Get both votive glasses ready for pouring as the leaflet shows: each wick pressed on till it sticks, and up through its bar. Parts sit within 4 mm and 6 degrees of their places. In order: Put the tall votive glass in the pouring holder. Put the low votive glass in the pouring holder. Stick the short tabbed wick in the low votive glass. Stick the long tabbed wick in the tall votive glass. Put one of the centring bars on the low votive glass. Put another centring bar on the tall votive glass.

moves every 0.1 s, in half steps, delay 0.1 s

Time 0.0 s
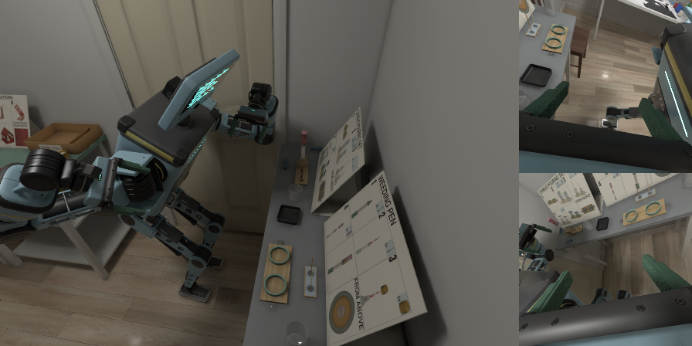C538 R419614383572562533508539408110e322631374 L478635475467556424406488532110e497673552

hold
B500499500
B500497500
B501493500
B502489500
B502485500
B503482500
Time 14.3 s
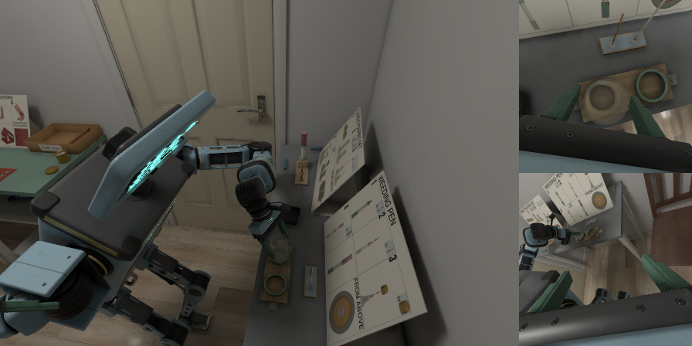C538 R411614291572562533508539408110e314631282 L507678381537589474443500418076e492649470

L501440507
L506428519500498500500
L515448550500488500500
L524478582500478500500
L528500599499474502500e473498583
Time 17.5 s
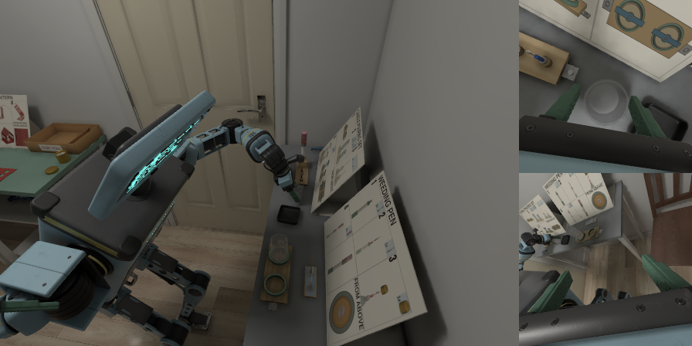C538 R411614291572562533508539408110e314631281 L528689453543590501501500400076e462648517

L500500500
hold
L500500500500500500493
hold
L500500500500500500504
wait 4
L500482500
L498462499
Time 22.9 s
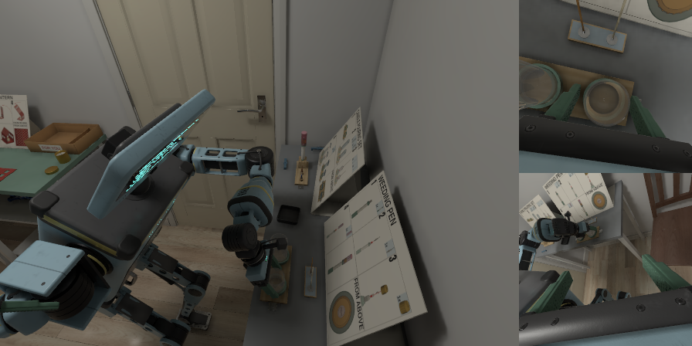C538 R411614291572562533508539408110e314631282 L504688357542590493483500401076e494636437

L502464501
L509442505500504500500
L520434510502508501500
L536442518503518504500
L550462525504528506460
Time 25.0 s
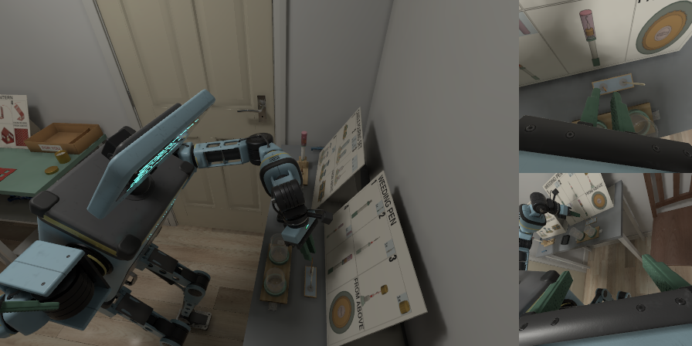C538 R411614291572562533508539408110e314631282 L529673367529594481442501418018e495632452

L503532499
L500518500
hold
hold
L500498500500500500482
hold
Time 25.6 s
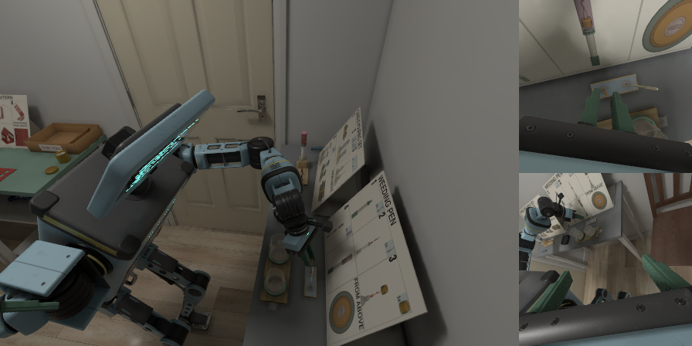C538 R411614291572562533508539408110e314631282 L529678367529594481443501418018e495635452

hold
L500500500
hold
hold
L500482500
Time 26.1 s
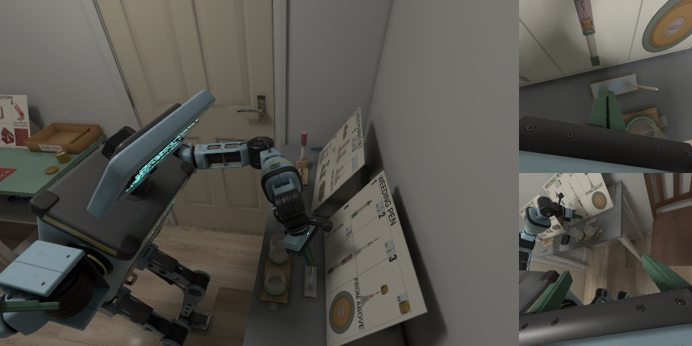C538 R411614291572562533508539408110e314631282 L529678367529594481443501418002e495635452

L494462499
L477444493500494500500
L459438484499486502500
L444444478500476500500e495458475
L433460477500466500500e492460462
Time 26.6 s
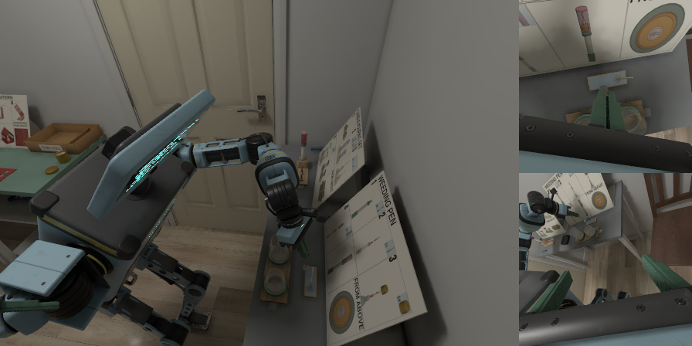C538 R411614291572562533508539408110e314631282 L522665364531594483451500413002e494627448

L427468476500462500500e490464457
L426474474499464502500
L430492475501468503500
L439514478502472501500
L464546486500484500500
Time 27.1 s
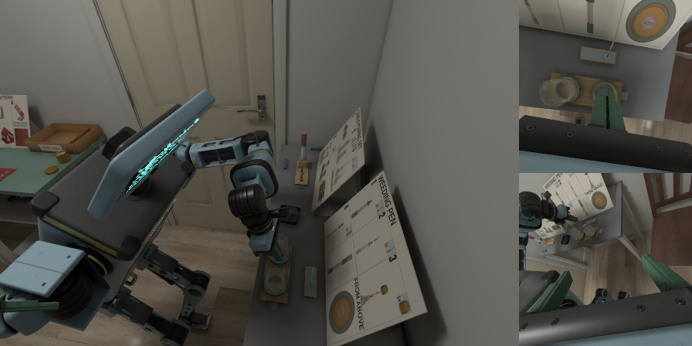C538 R411614291572562533508539408110e314631281 L503661357534594494481501402002e492621437

L487568495
L499566502
L500546500
L500522500
L498508499
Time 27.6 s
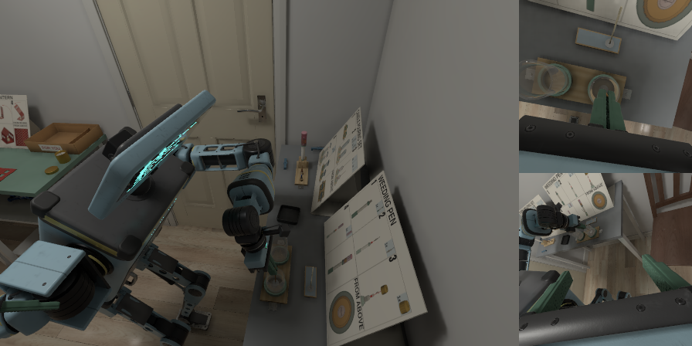C538 R411614291572562533508539408110e314631281 L501674357534594494483500402002e493628436

hold
L500500500
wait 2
L500502500
L500504500
L499506502
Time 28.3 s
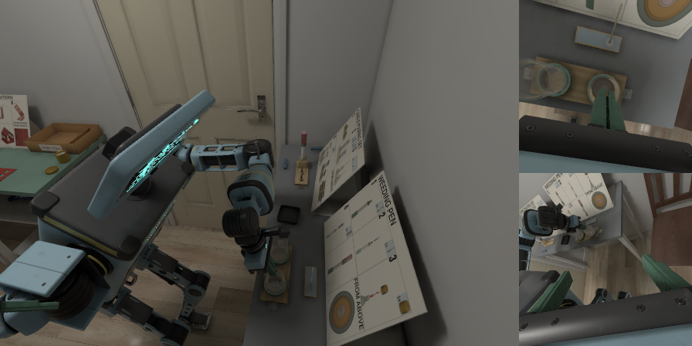C538 R411614291572562533508539408110e314631281 L501675357534594494483500402002e493628436

L499506502
L500508500
L501510498
L500512500
L500514500
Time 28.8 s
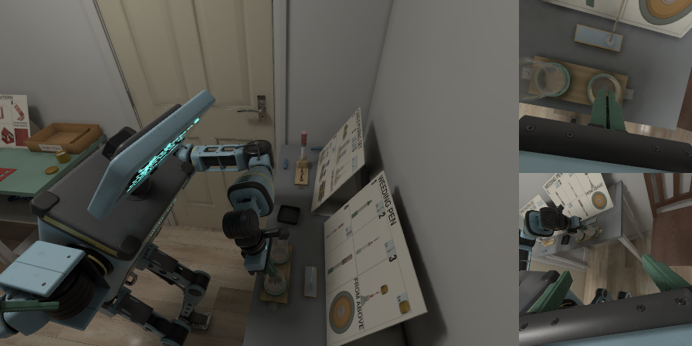C538 R410614291572562533508539408110e314631281 L501676357534594494483500402002e493629436

L502514501
hold
hold
L502514501501500503526
hold
hold
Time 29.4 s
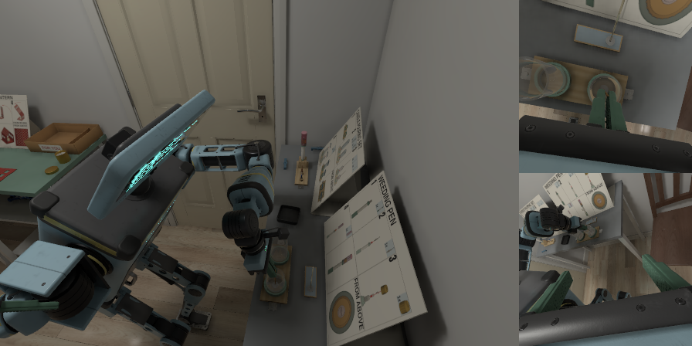C538 R411614291572562533508539408110e314631281 L501678357534594494483500402019e493630437

hold
L498498499
hold
hold
hold
L500482500
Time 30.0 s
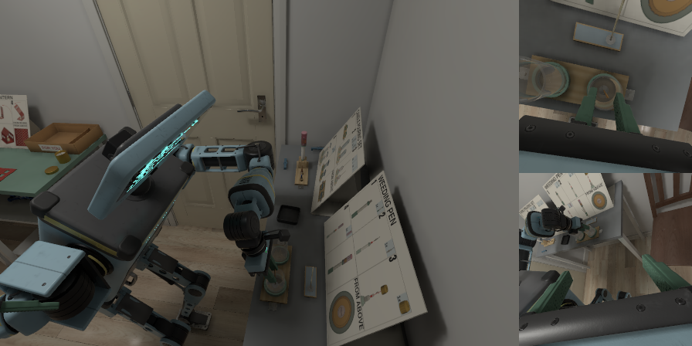C538 R411614291572562533508539408110e314631281 L501678357534594494483500402028e493630437

L502464501
L516450499501508498500
L530448499501516498500
L546456499498526499500
L553468498498532499506
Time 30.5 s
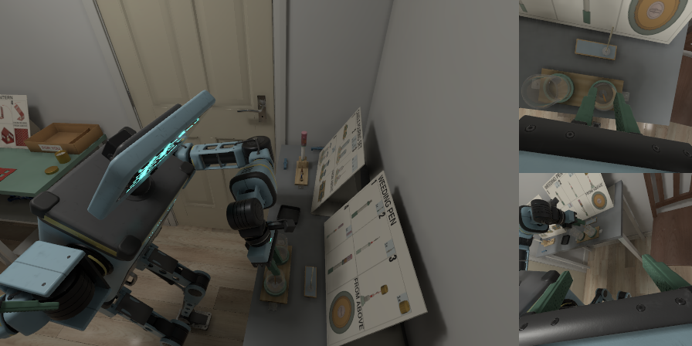C538 R411614291572562533508539408110e314631281 L507666357534594490471500404028e493625439

L555474499499536497500
L553476498499536497500
L552478499499534497500
L550478499499532497500
L541482499499526497500
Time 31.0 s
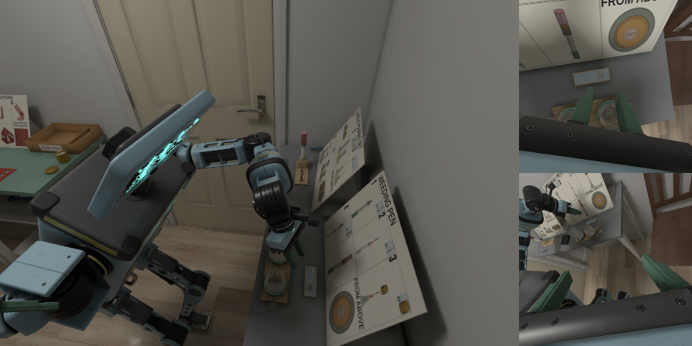C538 R411614291572562533508539408110e314631281 L521660356530593479443500418034e494624443

L528488498498516499500
L513494500498508499500
hold
hold
hold
hold
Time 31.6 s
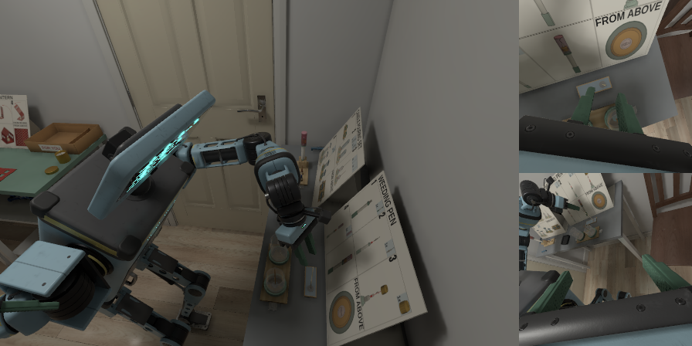C538 R411614291572562533508539408110e314631281 L525658356529593476436500423034e494624443

L505512494
L512526490502500501484
L512542490
L508550493
L504546497
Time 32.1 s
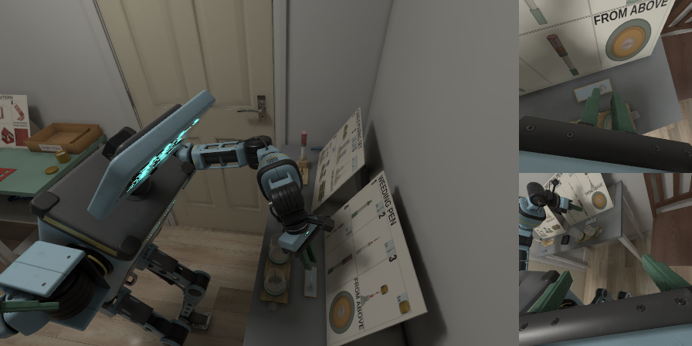C538 R411614291572562533508539408110e314631281 L527666354529593477436501423018e494628441

L502532501
L502518501
L500506500
hold
L500500500500500500482
hold
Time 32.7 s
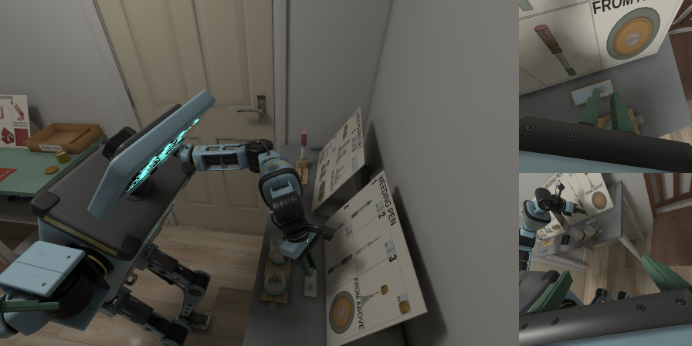C538 R411614291572562533508539408110e314631281 L527670354529593477436501423018e494631442

hold
hold
hold
hold
L500482500
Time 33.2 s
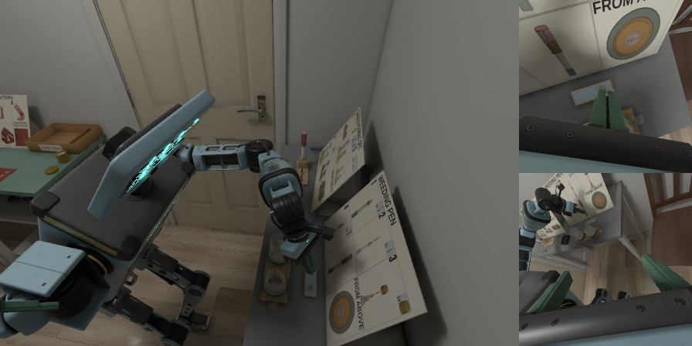C538 R411614291572562533508539408110e314631281 L527671354529593477436500423002e494631442

L499460502
L490432511
L479416523e494450521
L466418545500496500500
L452432563500494500500
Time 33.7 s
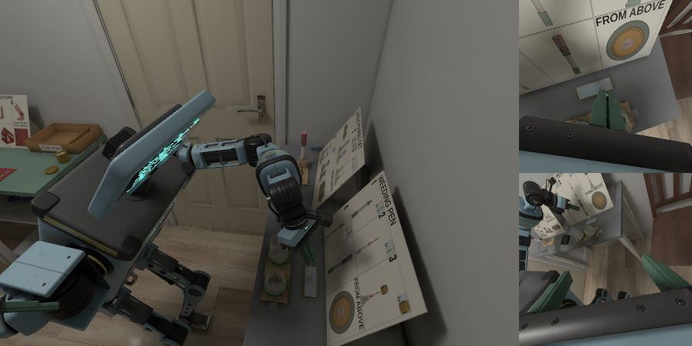C538 R411614291572562533508539408110e314631281 L525655358529593477437501423002e493621446

L444446575499494502500
L439460581501494503500
L440478579502494501500
L445498573502494501500
L465534547
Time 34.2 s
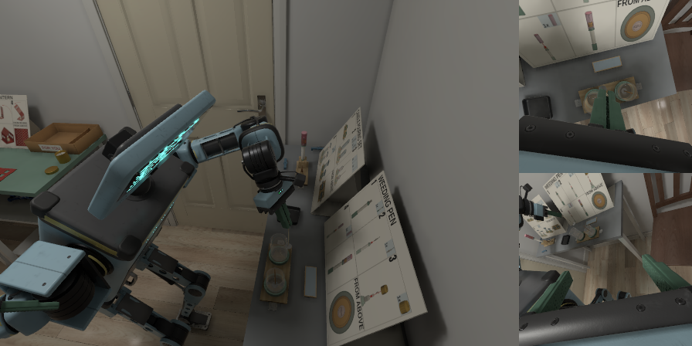C538 R411614291572562533508539408110e314631281 L509644378531593478441501419002e491617465

L485568521
L497586505
L500582500
L500566500e504526506
L500546500
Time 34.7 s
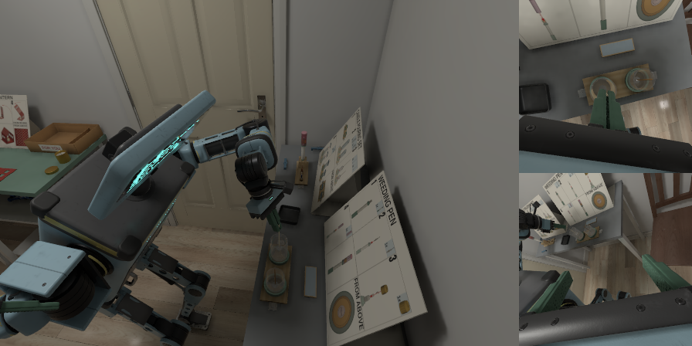C538 R411614291572562533508539408110e314631281 L506662382530593479442500418002e492627470

L500524500
L500508500
hold
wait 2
L499502502
L499504502
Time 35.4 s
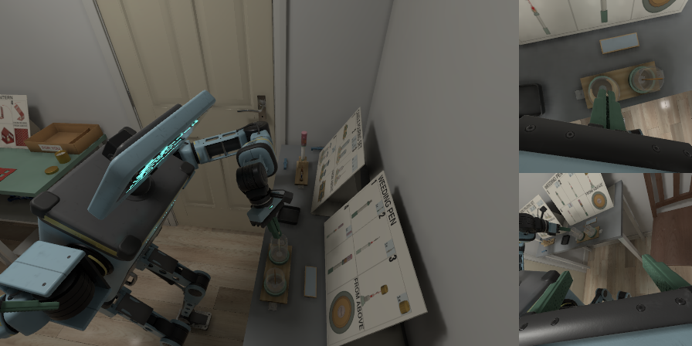C538 R411614291572562533508539408110e314631281 L506667383530593479442500418002e492628470

L499508502
L498508499
L498508499
L500508500
L500512500
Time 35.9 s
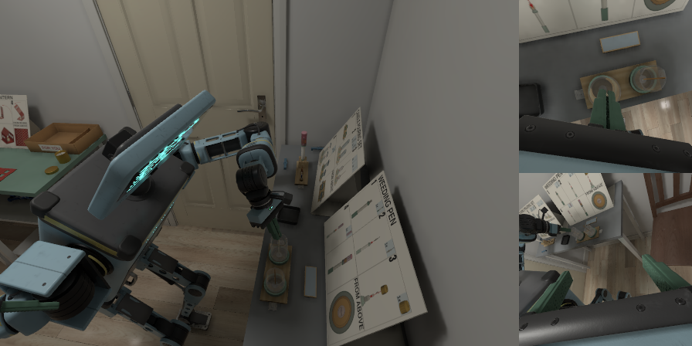C538 R411614291572562533508539408110e314631281 L505669383530593479442500418002e492629471

L500514500
L500514500
hold
L502514501
hold
L502514501501500503526
